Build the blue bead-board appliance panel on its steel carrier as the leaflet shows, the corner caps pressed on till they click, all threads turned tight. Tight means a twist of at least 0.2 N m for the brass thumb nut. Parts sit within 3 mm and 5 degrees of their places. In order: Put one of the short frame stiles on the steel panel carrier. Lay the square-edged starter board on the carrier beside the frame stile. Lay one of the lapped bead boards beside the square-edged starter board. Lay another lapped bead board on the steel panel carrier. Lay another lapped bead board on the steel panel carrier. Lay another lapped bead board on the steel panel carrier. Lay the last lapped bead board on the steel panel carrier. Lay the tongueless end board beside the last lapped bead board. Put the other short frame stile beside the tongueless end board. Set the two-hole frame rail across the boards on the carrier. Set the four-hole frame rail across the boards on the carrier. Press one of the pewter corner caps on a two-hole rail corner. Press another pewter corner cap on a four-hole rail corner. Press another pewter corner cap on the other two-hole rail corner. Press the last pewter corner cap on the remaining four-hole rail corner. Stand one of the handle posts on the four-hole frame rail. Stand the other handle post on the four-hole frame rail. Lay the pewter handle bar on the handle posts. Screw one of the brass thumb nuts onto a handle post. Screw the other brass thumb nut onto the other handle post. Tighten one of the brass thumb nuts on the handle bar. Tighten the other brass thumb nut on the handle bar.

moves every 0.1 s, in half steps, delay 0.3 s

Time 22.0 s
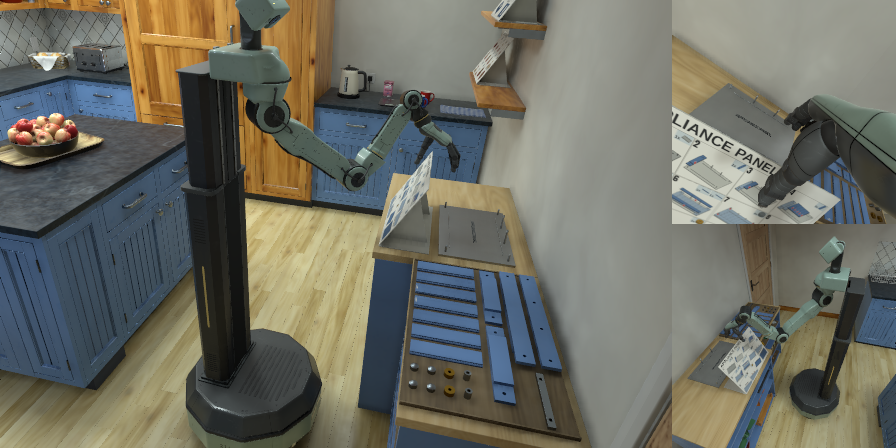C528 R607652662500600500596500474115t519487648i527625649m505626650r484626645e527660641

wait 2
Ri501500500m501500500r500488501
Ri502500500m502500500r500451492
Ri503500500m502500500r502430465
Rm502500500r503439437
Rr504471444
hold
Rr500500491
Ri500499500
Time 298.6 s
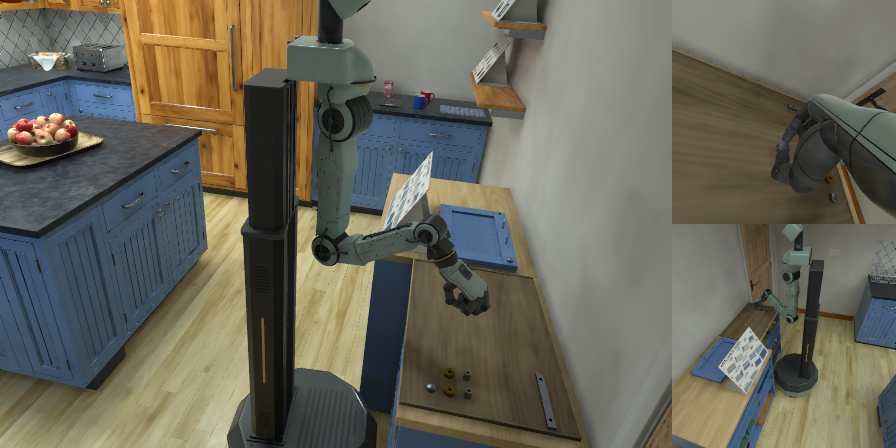C528 R605697502503600505584500446006t523538628i524572631m508554576r487551567e510682551

R561460577502482500500
R559460577504480499500
R559460577504480499500
R558460580502480500500
R554458582502480500500
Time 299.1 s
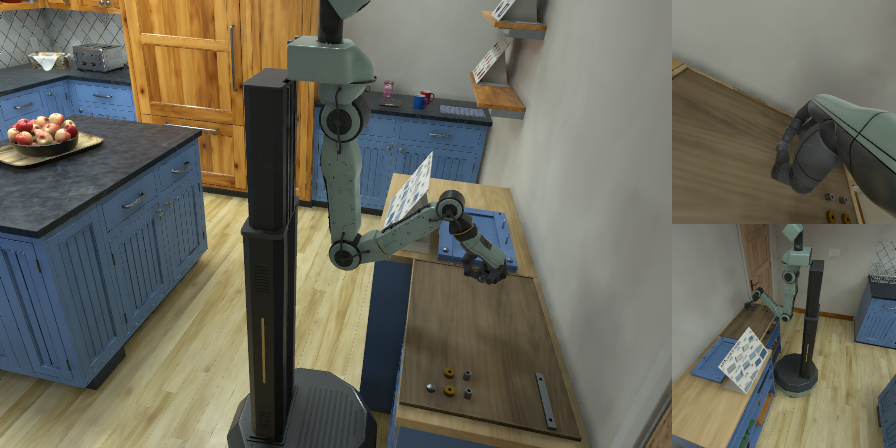C528 R621686523503600505592499461006t523538628i524572631m508554576r487551567e523682546

R550458583502480500500
R546458584502480500500
R541458587502482500500
R535456587500482500500
R531456590500482500500
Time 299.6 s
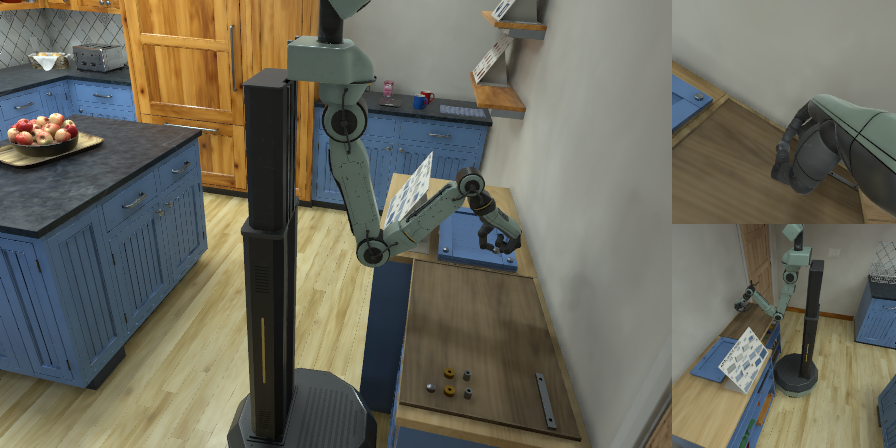C528 R636675546501600506598500479006t523538628i524572631m508554576r487551567e541679547

R529456590502484500500
R527456591502484500500
R525456591502484500500
R525458591502486500500
R526456593502490500500
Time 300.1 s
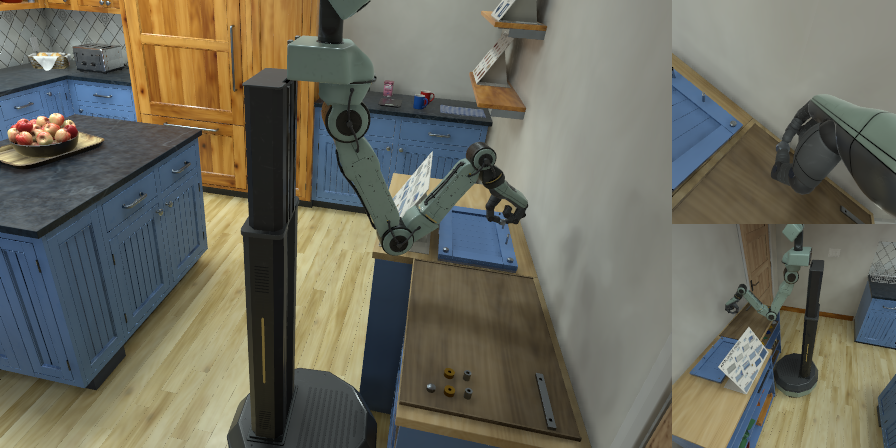C528 R646662573500600506600500496006t523538628i524572631m508554576r487551567e561671557

R525456591502492498500
R525460587
R521464580
R517468564
R512476547
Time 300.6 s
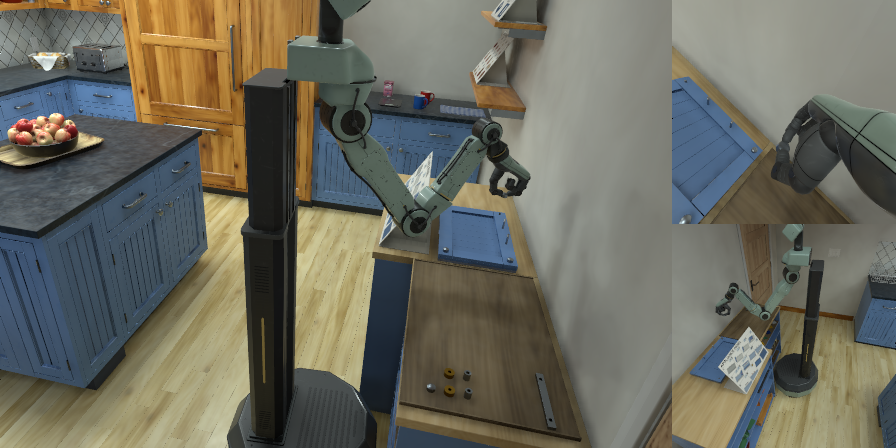C528 R653651596500600506600500505006t523538628i524572631m508554576r487551567e571663567

R506488523
hold
hold
hold
R500500500
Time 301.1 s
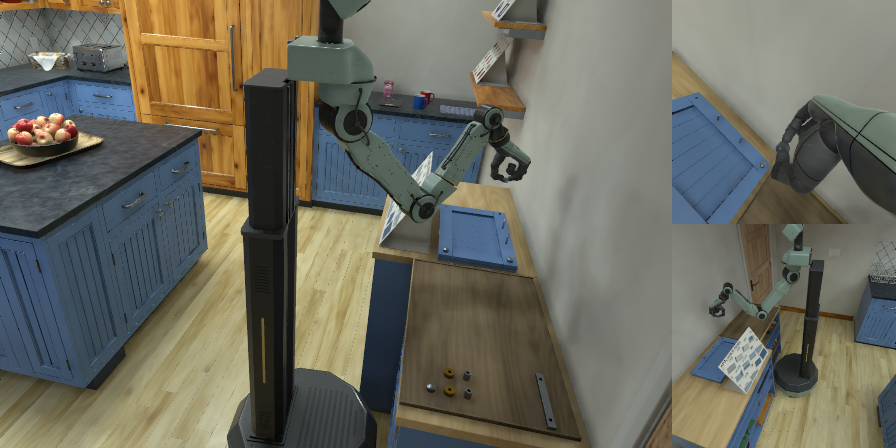C528 R656645610500600507600500505006t523538628i524572631m508554576r487551567e577655577

hold
B500500499
B499500496
B497500491
Rt500510497i502488493r500501500 B495500486
B494500482
B493500478
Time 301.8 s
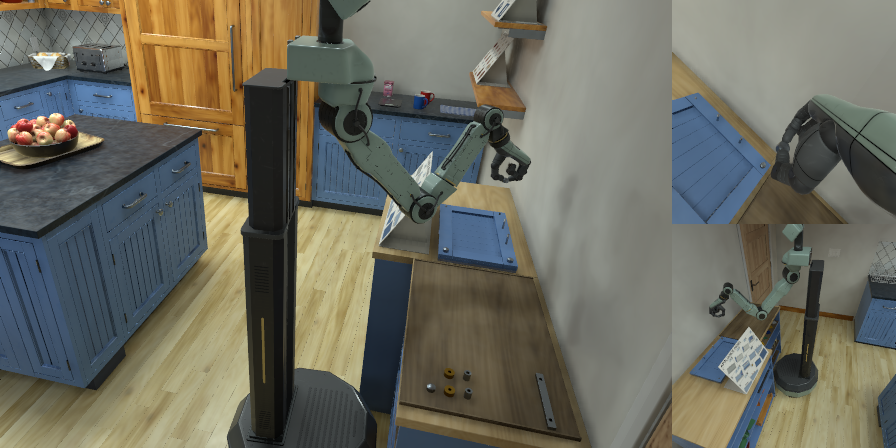C528 R656645608500600507600499505006t523538628i524572631m508554576r487551567e577655576

R502498498 B492500473
B491500469
B489500465
B487500461
B486501457
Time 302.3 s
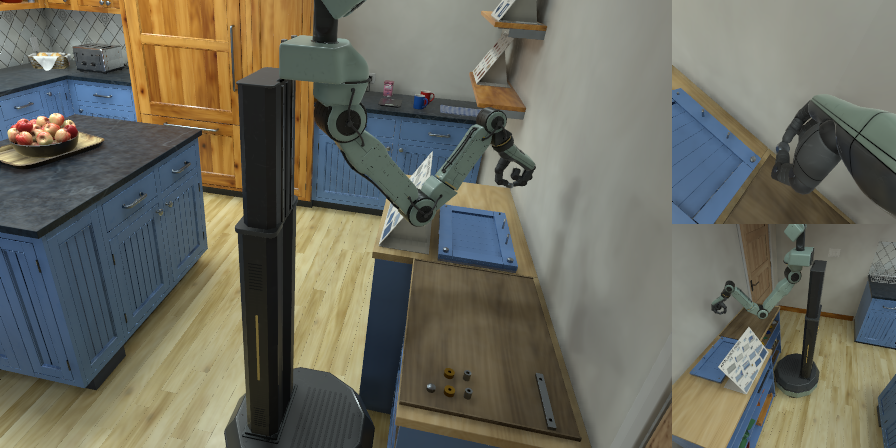C528 R657645595501600507600499496006t522537629i524572631m508554576r487552567e575655569

B485501454
R499500498 B484501451
B484501448
B483501445
B481501443
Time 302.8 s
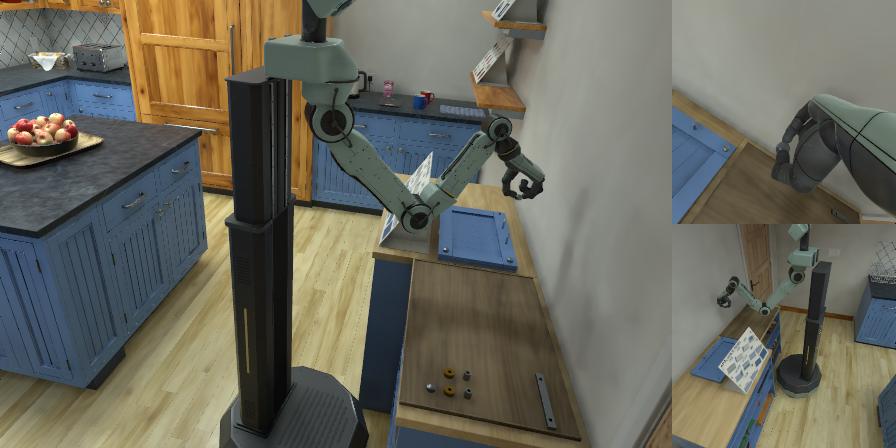C528 R654645569502600507598499480006t522537629i524572631m508554576r487552567e569655556

B480501440
B480501438
B480501436
B479502434
B478502432
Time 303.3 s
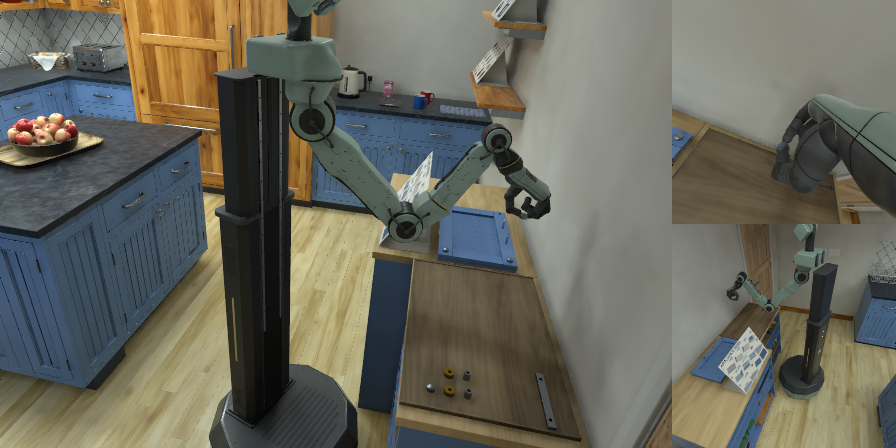C528 R646645539503600506592500461006t522537629i524572631m508554576r487552567e561655545

B478502433
R497498500 B478502433
B478502431
B478502431
B478502432
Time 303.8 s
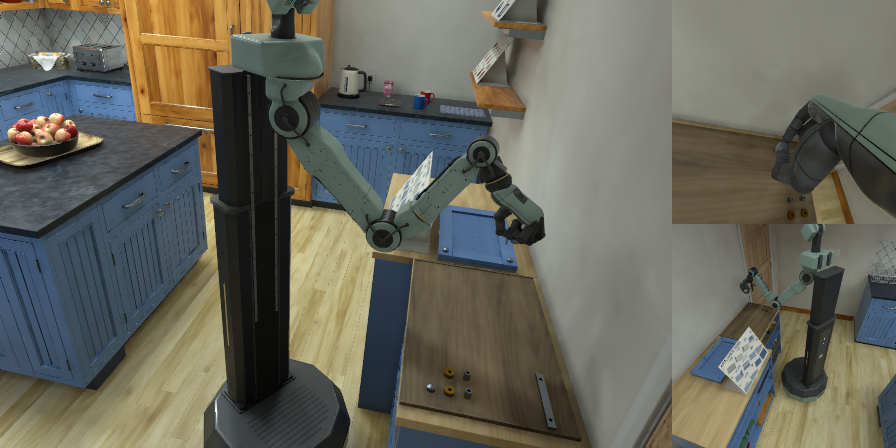C528 R626645503505600505579500439006t522537629i524572631m508554576r487552567e545655530

B478502432
B478502432
B478502433
B479502435
B480502437
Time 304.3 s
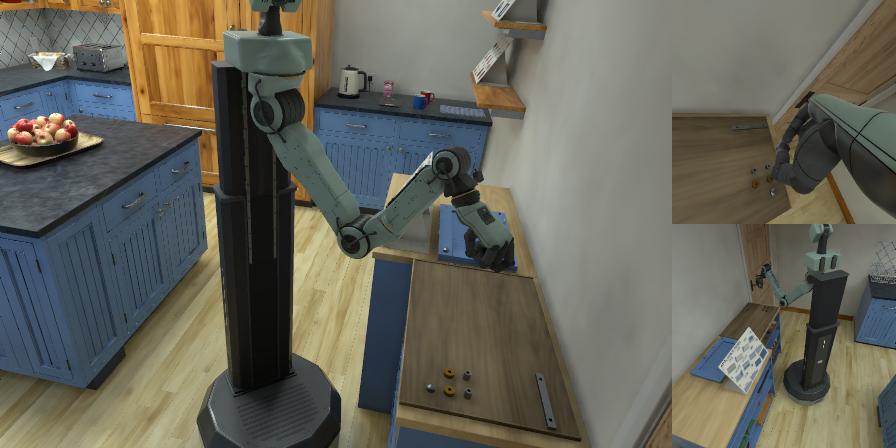C528 R596645472506600504560500420006t522537629i524572631m508554576r487552567e526655520

R502500501 B480502438
B481502440
B482502443
B482502445
B483502448
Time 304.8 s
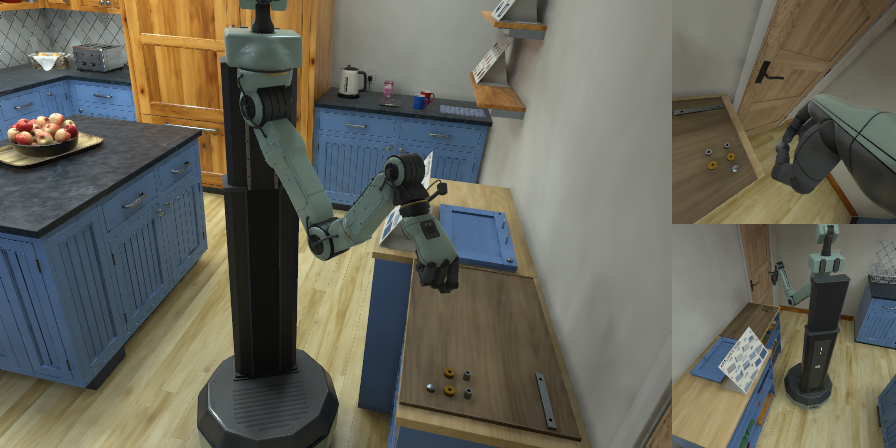C528 R562645452507600502537500407006t522537629i524572631m508554576r487552567e506655516

B484501451
B486501455
Rt501512495i502487493 B487501457
B488501459
B489501463
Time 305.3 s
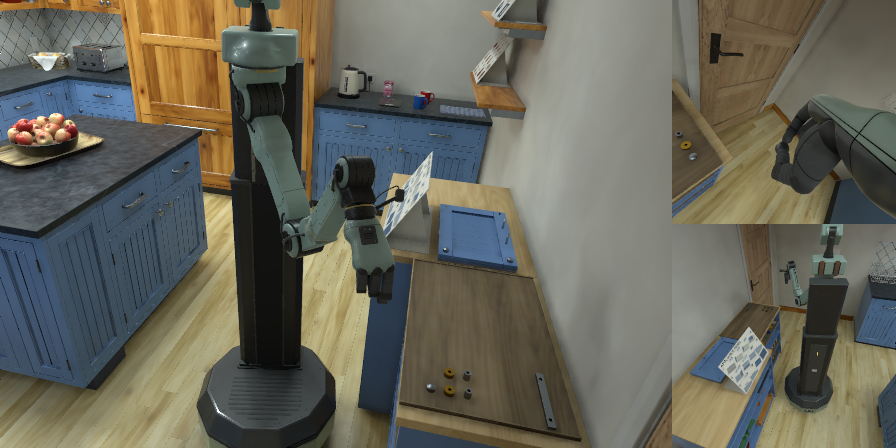C528 R530645442507600501517499401006t522537629i524571630m508554576r487552567e489655517

R502500502 B490501468
B491501472
B493501476
B495501481
B496501485
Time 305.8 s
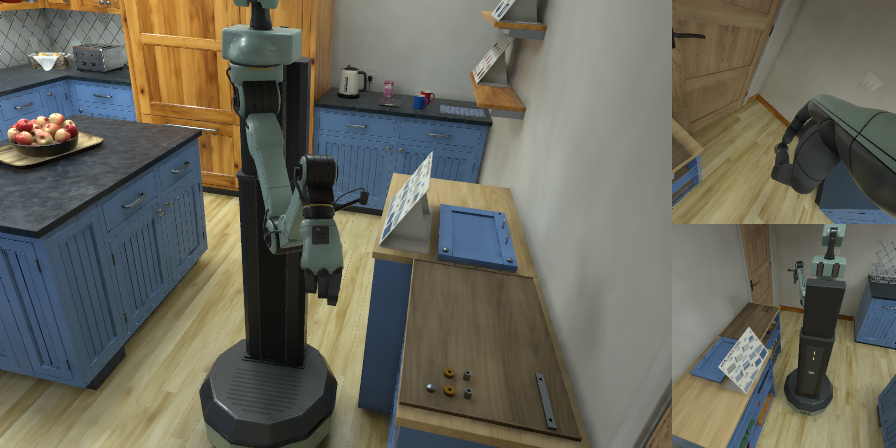C528 R506645439507600500501499400006t522537630i524570630m508554576r487552567e476655520

B497501488
B498501493
hold
R502500499 B497501499
R502500499 B492501499
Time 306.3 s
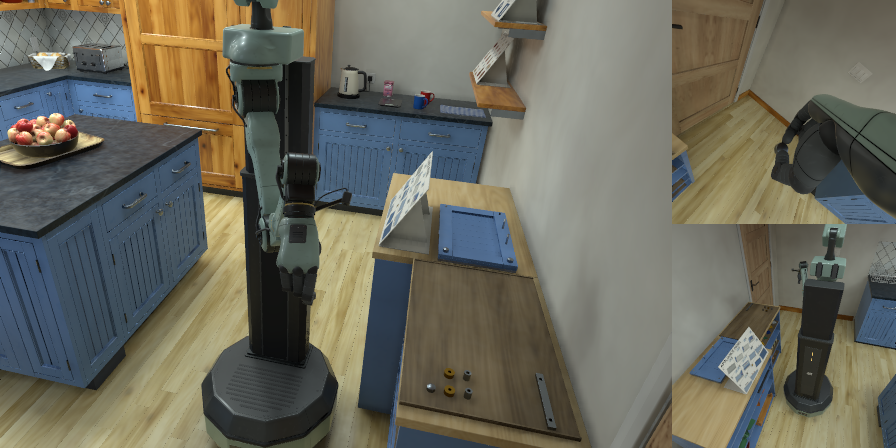C528 R497645439507600499496499400006t522537630i524570630m508554576r487552567e472655521

Rt501513494i502489494 B487501501
B483501504
B478501506
B474501507
B470500510
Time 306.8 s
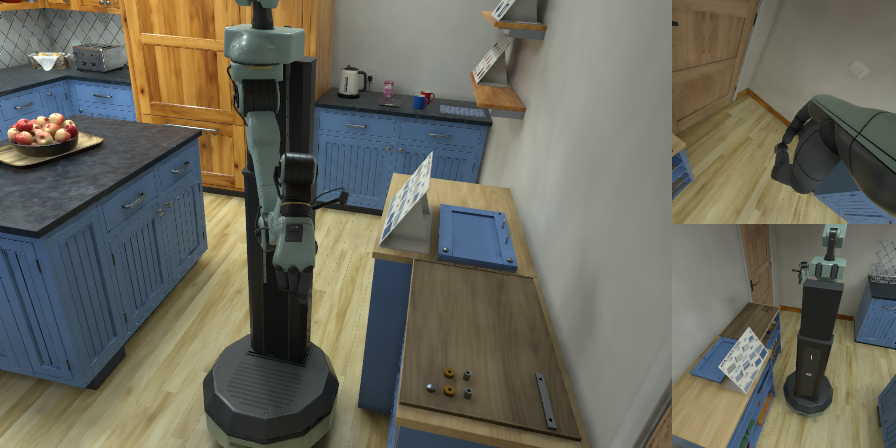C528 R495646441507600499494500400006t522537630i524570630m508554576r487552567e472655524

B466500512
B463500510
B459499510
B455499510
B452499508
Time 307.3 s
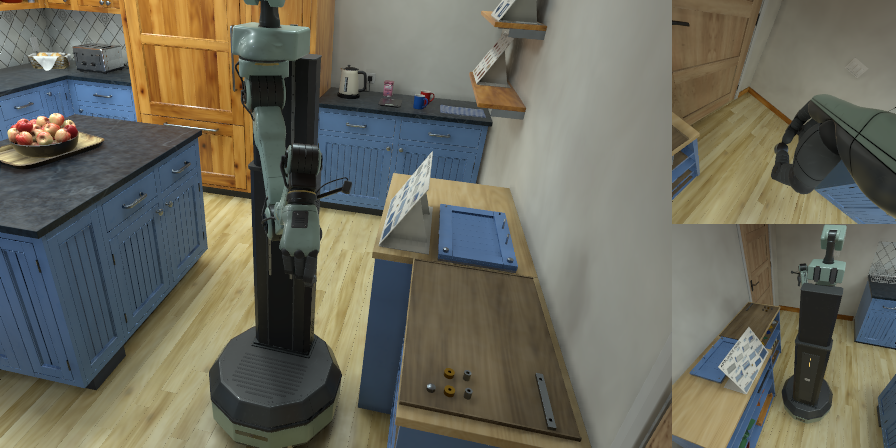C528 R498645458507600499494500400006t522537630i524570630m508554576r487552567e476655543

B449498506
B446498506
B444498504
B441498502
B439498501
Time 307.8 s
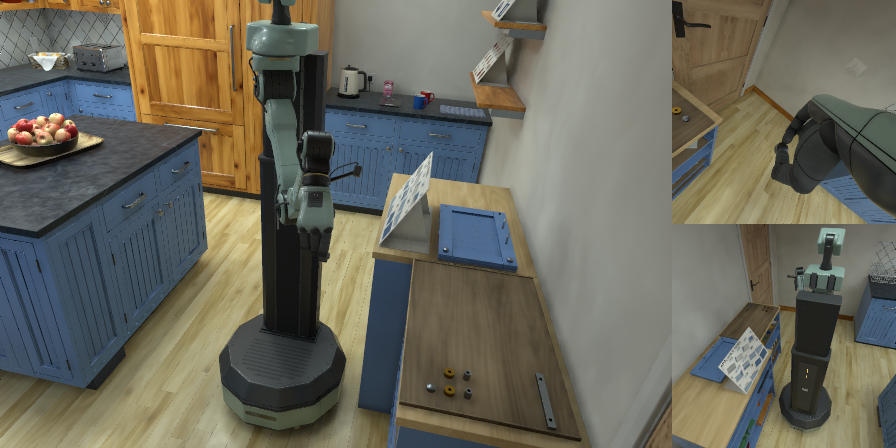C528 R505645481507600499495500400006t522537630i524570630m508554576r487552567e482655564

B438498500
B437499499
B435499497
B435499498
B434499498
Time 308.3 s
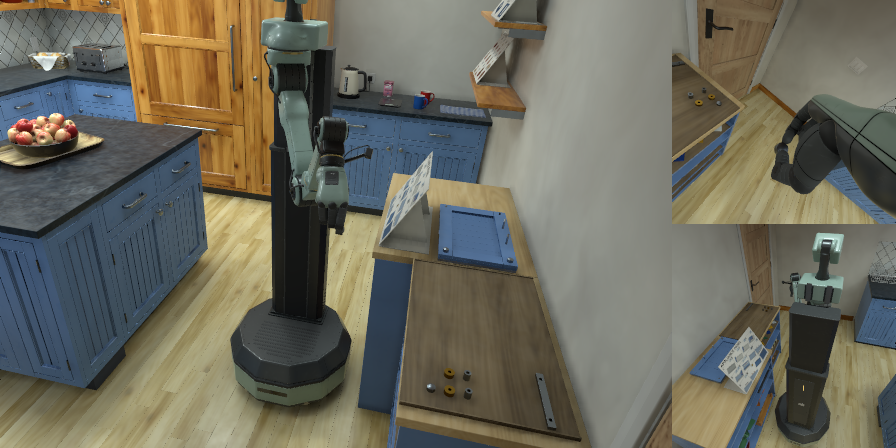C528 R514645514507600499496499400006t522537630i524570630m508554576r487552567e490655596

B434499498
B434499498
B435499497
B436499497
Rt502514493i502489495 B437500497
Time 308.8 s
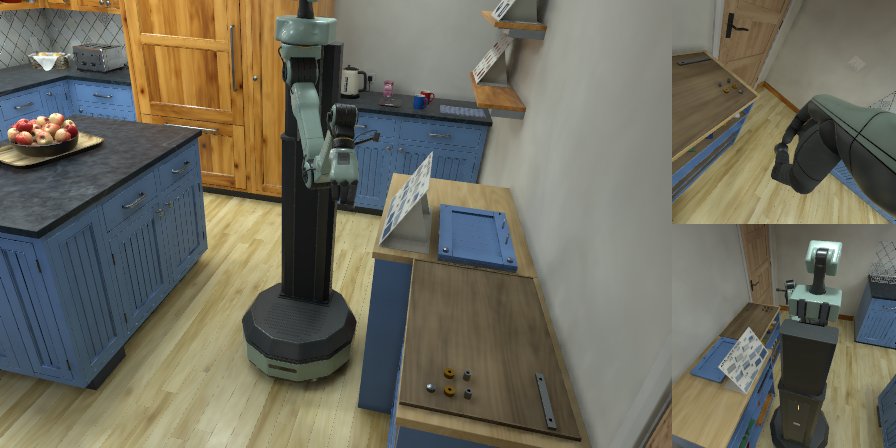C528 R522645550507600499496499400006t522537630i524570630m508554576r487552567e497655631

B438500498
B440499500
B442499500
B444500497
B446500497
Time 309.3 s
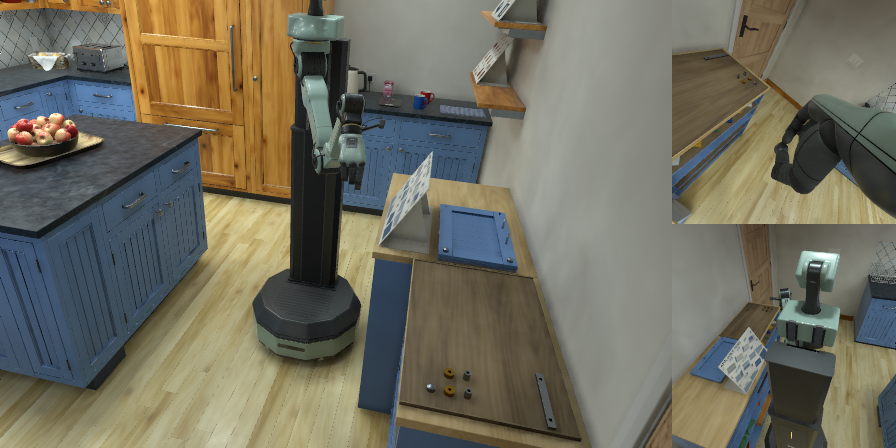C528 R529645584507600499495499400006t522537629i524571631m508554576r487552567e505655666

B449500499
B453500499
B456500499
B459500499
B463500499
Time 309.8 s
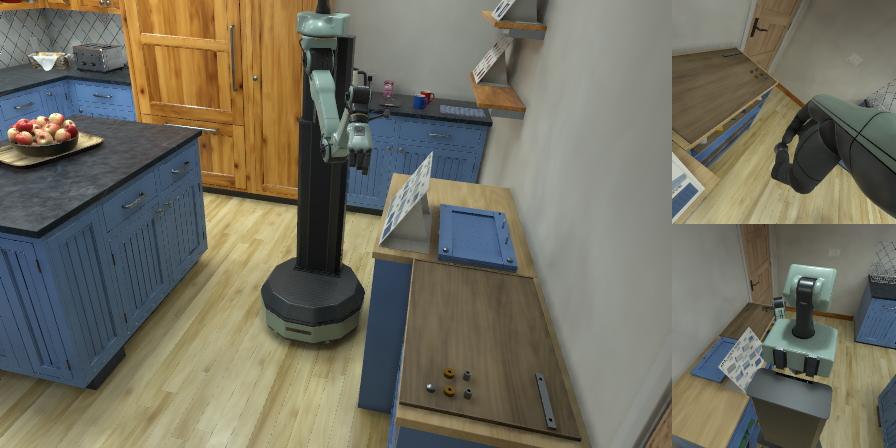C528 R536645614507600499495499400006t522537629i524571631m508554576r487552567e511655696

B467500499
B471500499
B475500500
B479500500
B483500500
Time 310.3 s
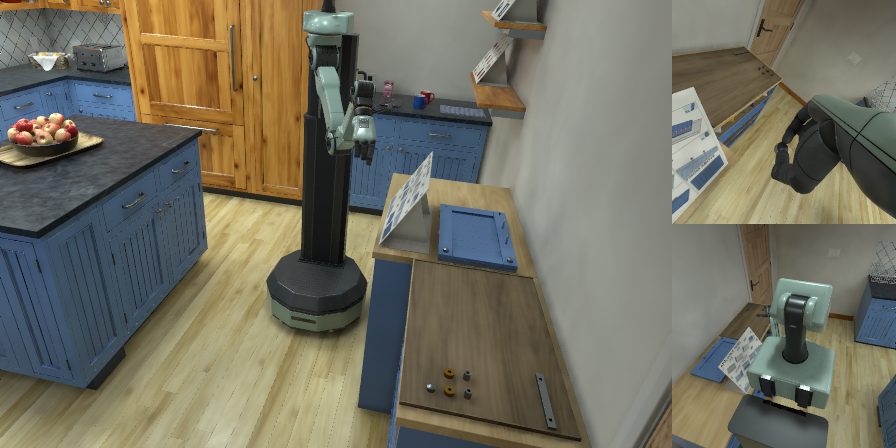C528 R540645636507600499495499400006t522537629i524571631m508554576r487552567e516655718

B488500500
B493500501
hold
B500500504
B501500510
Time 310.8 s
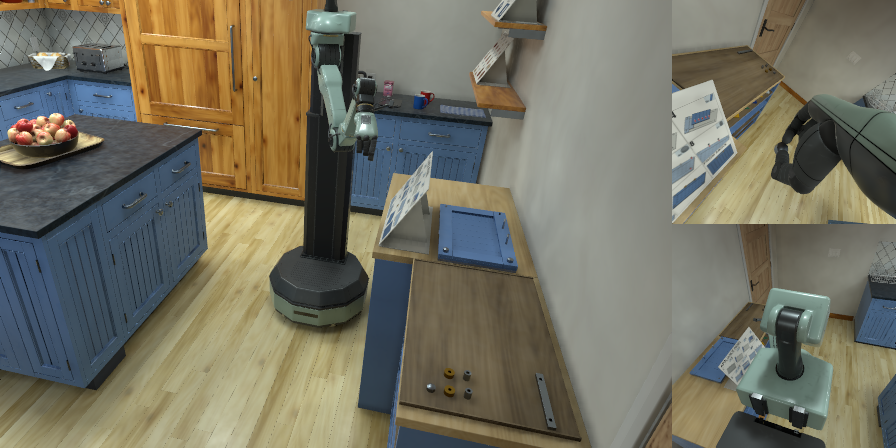C528 R542645646507600499495499400006t522537629i524571631m508554576r487552567e518655728

B501500517
B502500524
B503500529
R502500500 B504500535
B504500540
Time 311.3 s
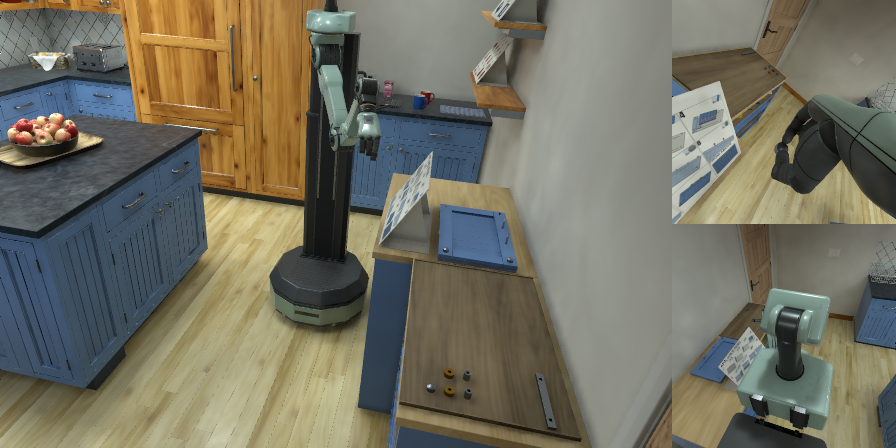C528 R548645648507600499498500400006t522537629i524571631m508554576r487552567e522655729

R502500500 B505500545
B505500550
B505500554
B506500558
R500500502500498500500 B507500561
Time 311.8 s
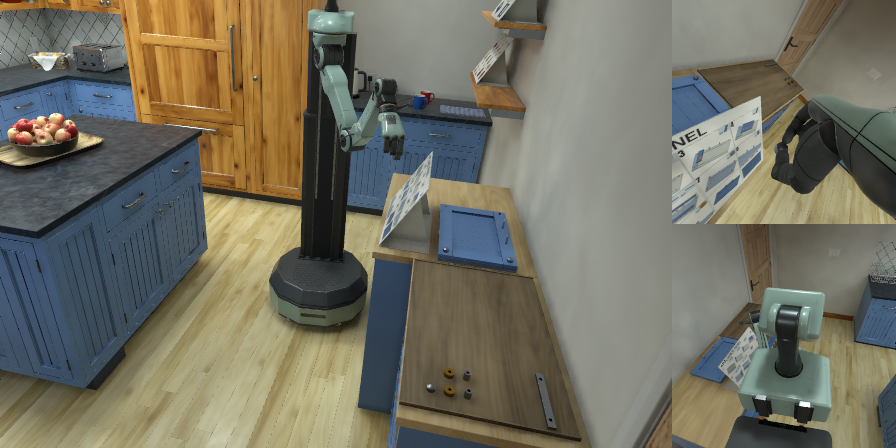C528 R569645653507600500511500401006t522537629i524571631m508554576r487552567e532655730

B507500564
R500500500 B507500566
B507500567
B507500568
B507500568
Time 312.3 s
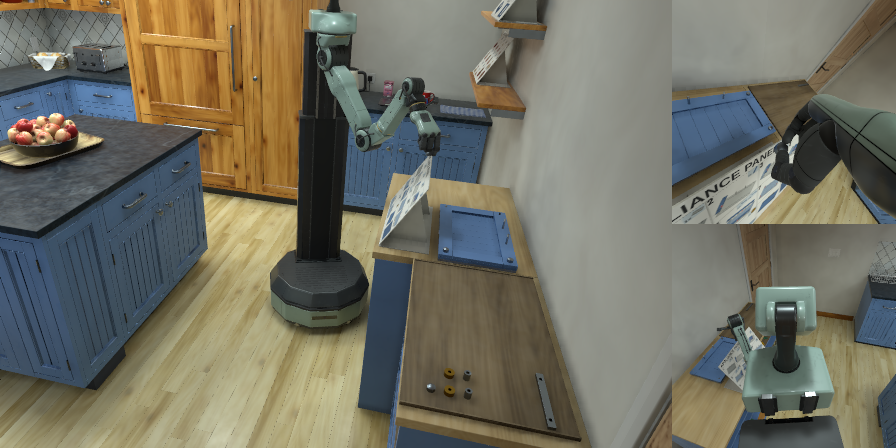C528 R603645670507600502534500406006t522537629i524571631m508554576r487552567e550655736

B507500568
B507500567
B507500565
B507500562
B506500559
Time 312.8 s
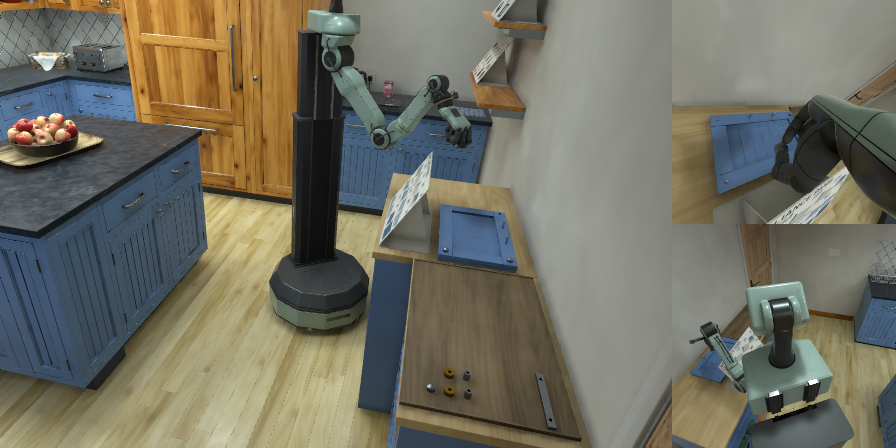C528 R640645700506600504559500419006t522537629i524571631m508554576r487552567e571655750

B506500556
B505500551
B505500546
B505500540
R498500499 B504500535
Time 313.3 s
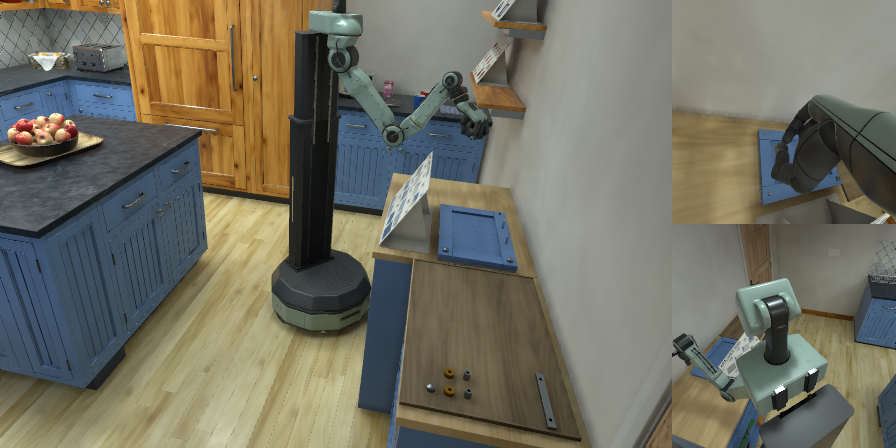C528 R660645728505600505575500433006t522537629i524571631m508554576r487552567e581655761

R500500497 B503500529
B503500522
R499498499 B502500516
R499500496 B501500510
hold
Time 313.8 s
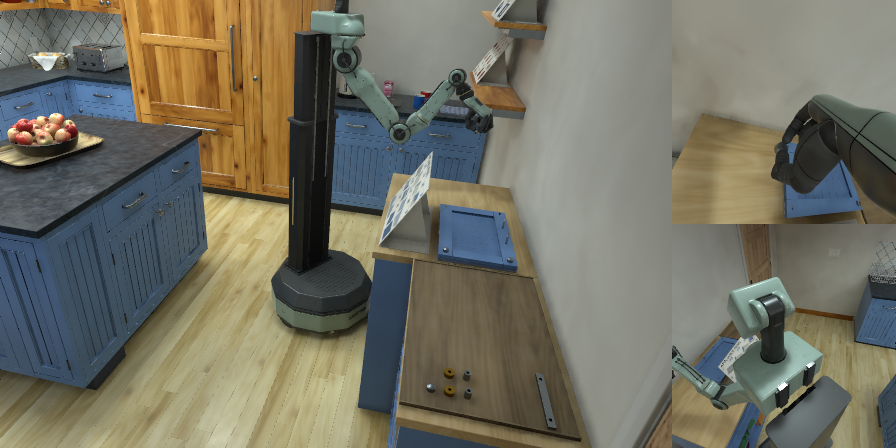C528 R671645751504600505584500445006t522537629i524571631m508554576r487552567e588655772

hold
R497502497 B500500500
R487518484
R479536470500502500500
R471548459500512500500
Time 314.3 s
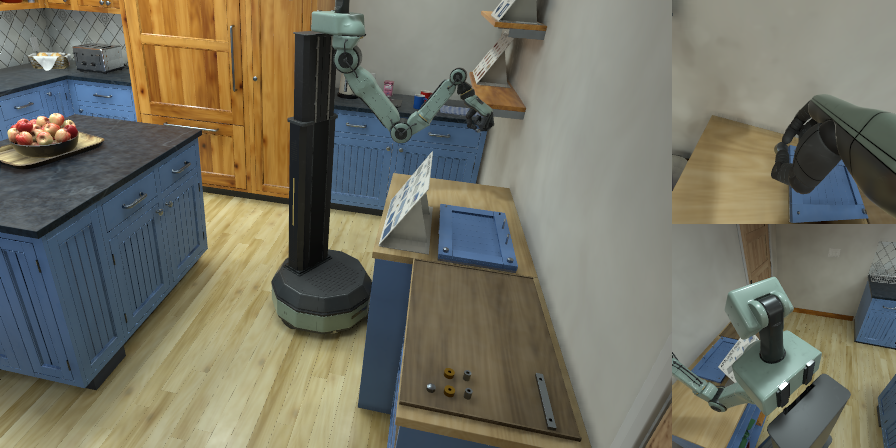C528 R672645755504600506585499448006t522537629i524571631m508554576r487552567e589655774

R467552451501522499500
R468550456503530500500
R472546460501534501500
R475542466501536501500
R478540469500536500500
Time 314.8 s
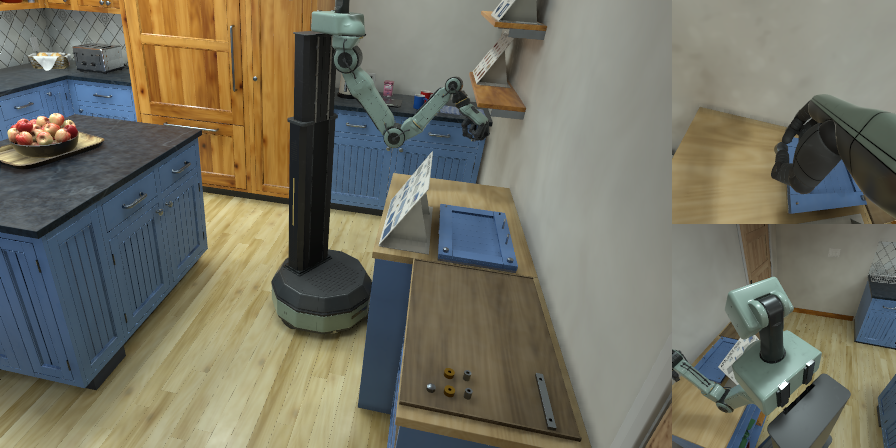C528 R666655747505600506581500441006t522538629i524571631m508554576r487552567e580662772

R478538469500536500500
R476534470501536501500
R478534471501536501500
R481534471501536501500
R481532471501536501500
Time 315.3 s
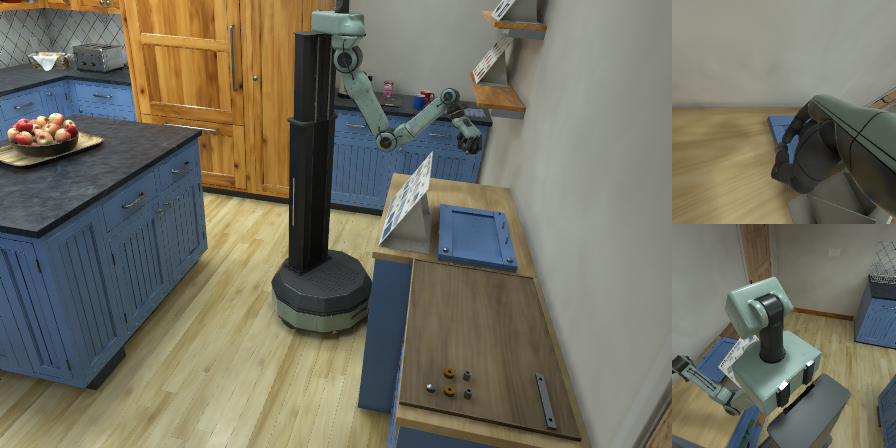C528 R659667737507600506556501417006t522538629i524571631m508554576r487552567e573667773

R481532471500536500500
R479534473500536500500
R479532473501534501500
R481532471501534501500
R481534471501536501500
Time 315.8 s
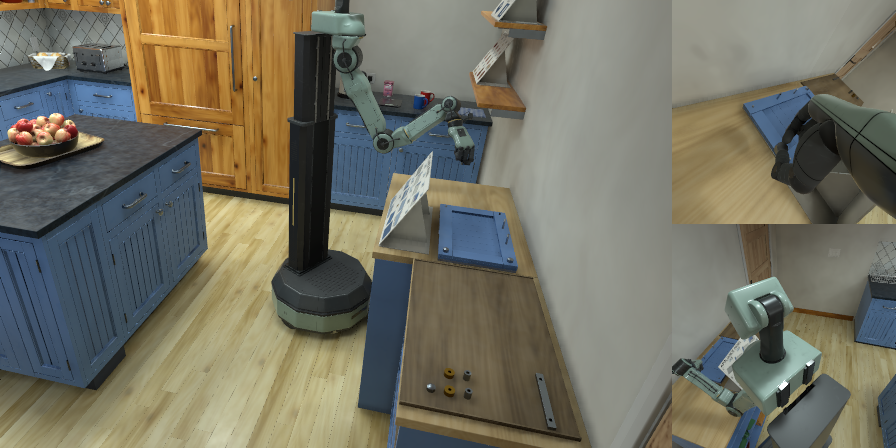C528 R653677728509599505521503402006t522538629i524571631m508554576r487552567e569669773

R481534471501536501500
R479534470501536501500
R478536469501536501500t500513494
R476540467500536500500
R476544467500534500500
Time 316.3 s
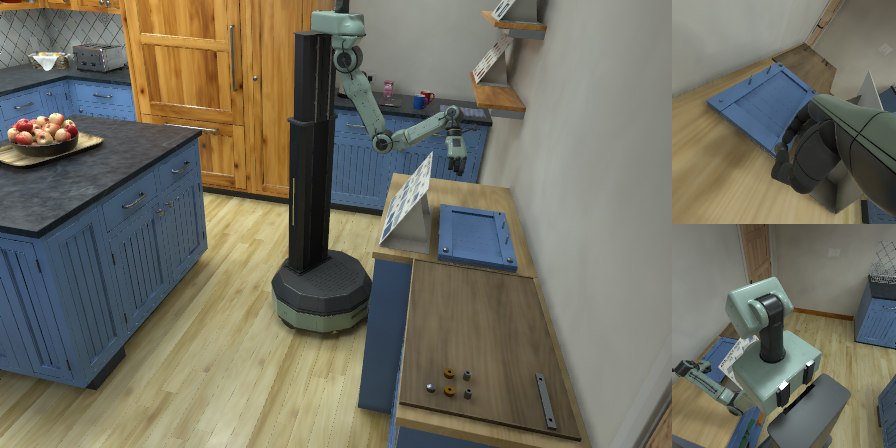C528 R648686721509599504490505401006t522538629i524571631m508554576r487552567e569669772

R475548466501534501500
R472554463501530501500
R474560464501524501500
R479558473
R489548486500504500500
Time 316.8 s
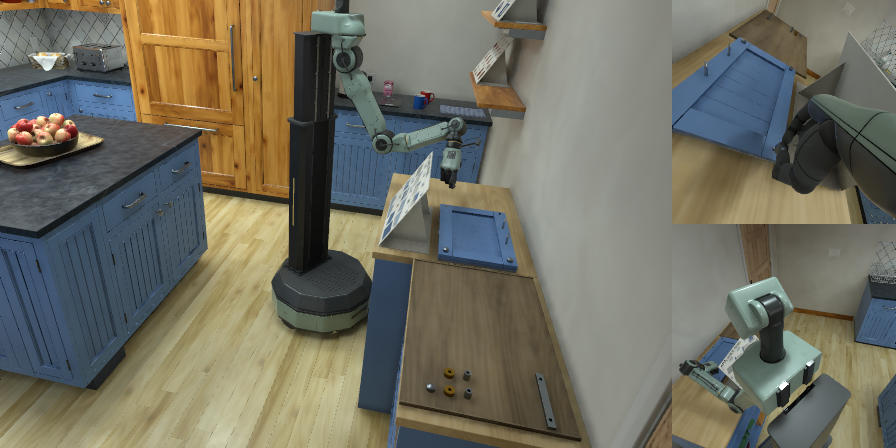C528 R642698711510599502457506410006t522538629i524571631m508554576r487552567e569668768

R496532493
R501514499
R501506501
hold
hold
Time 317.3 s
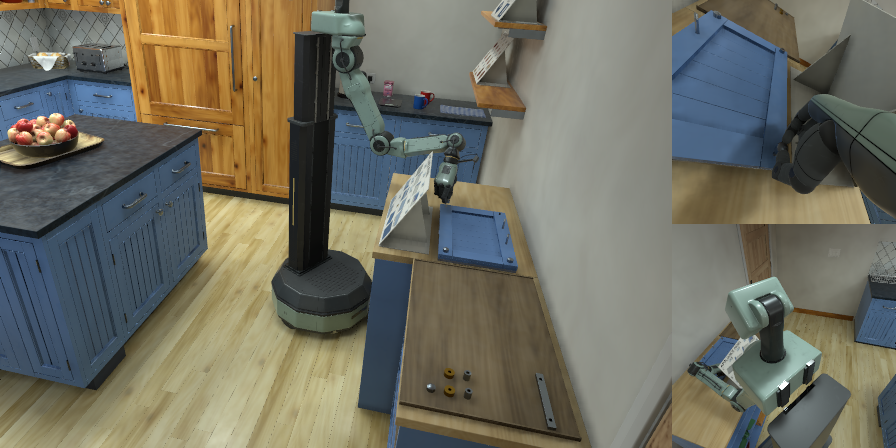C528 R637712705510600502447507416006t522538629i524571631m508554576r487552567e567669766

R500500500
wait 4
R499500501
R497502503499500501500
R499506501
R500510500
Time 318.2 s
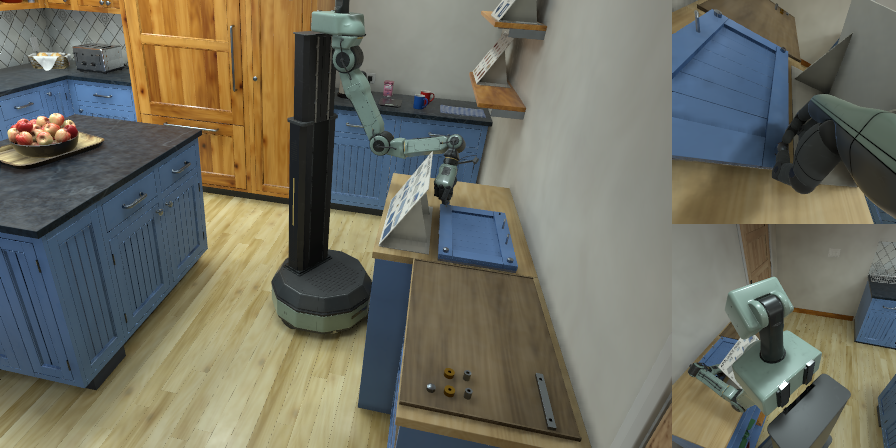C528 R637713705510600502447507416006t522538629i524571631m508554576r487552567e567669767

R500512500
R500512500
R500510500
R499510501
R499510501
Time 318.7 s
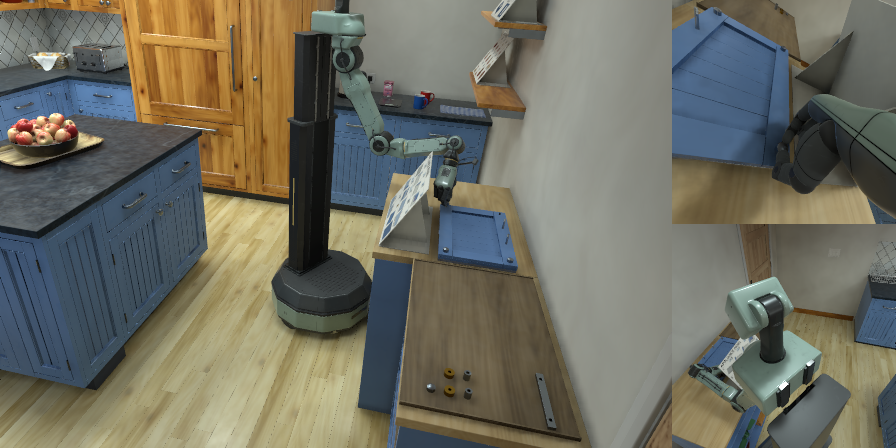C528 R637715706509600501447506415006t522538629i524571631m508554576r487552567e566670767

R500512500
R500514500t502512494
R500516500
R499516499
hold
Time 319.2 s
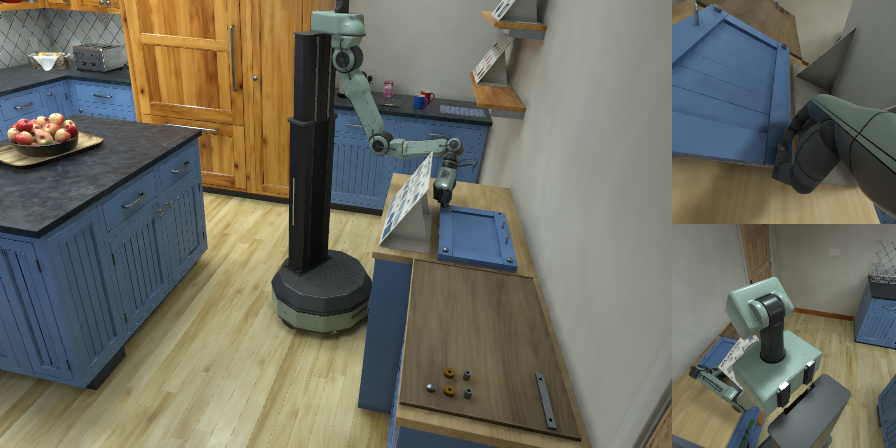C528 R637717706510600501447506416006t522538629i524571631m508554576r487552567e566670767

R500512500
R500508500
R500504500
R499502501
hold
hold
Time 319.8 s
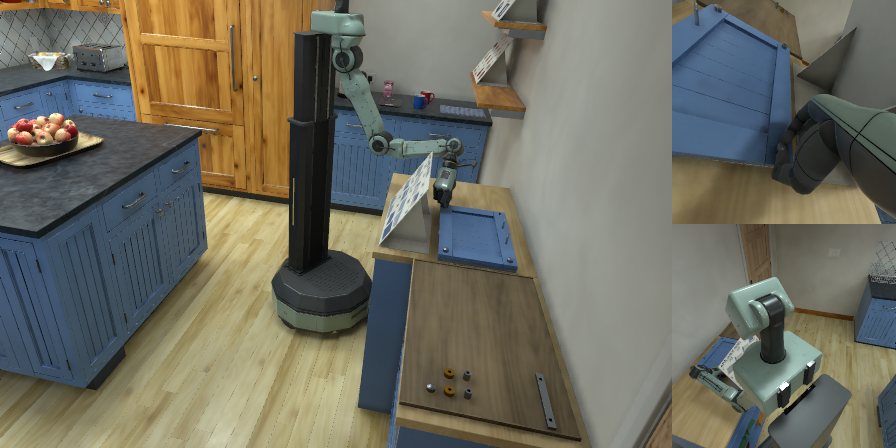C528 R637717706510600501447506415006t522537628i524571631m508554576r487552567e566670767

R500500500t501509497i501492496
R500498500t500503499i500498499
Rt500499500i500501500
R500492500
R503470503t500498500i500501500
R511444506500498500500t500498499i500502500
R525426512500486500500t500496500i499507500m500499506r500498505
